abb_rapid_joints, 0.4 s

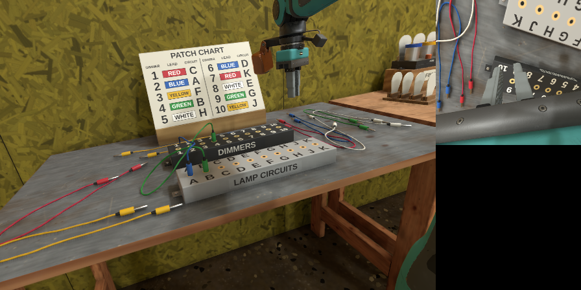R joints 24 -10 107 -1 86 -40, 497 -200 174, -4 1 -100, -27 96 2, 18. Camera 4 355 312, 81 -46 -36, -53 -84 -11
MoveAbsJ [24.4,-10.5,106.6,-0.6,86.1,-40.2], vmax, fine, tool0;
g_MoveTo 17.7;

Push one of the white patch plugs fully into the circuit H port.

MoveAbsJ [37.7,-6.3,103.5,2.5,77.4,-21.6], vmax, fine, tool0;
